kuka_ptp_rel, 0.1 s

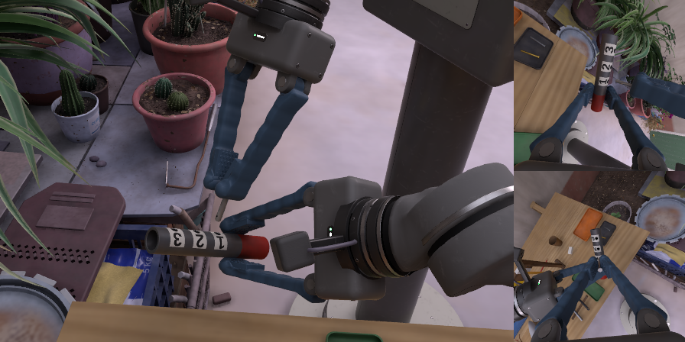R joints 100 -3 -87 87 -143 94 61, 559 208 287, 55 25 -79, 14 -97 -21, 4. L joints 75 73 -79 110 -77 48 -6, 560 230 215, 40 -71 -58, -41 -70 58, 24. Camera 715 544 637, -36 -65 -67, -87 49 0

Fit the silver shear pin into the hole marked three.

R: PTP_REL {A1 0.35, A2 -0.29, A3 0.36, A4 -1.87, A5 0.76, A6 -0.37, A7 -1.45}
R: GRIP(0.0)
L: GRIP(0.0)
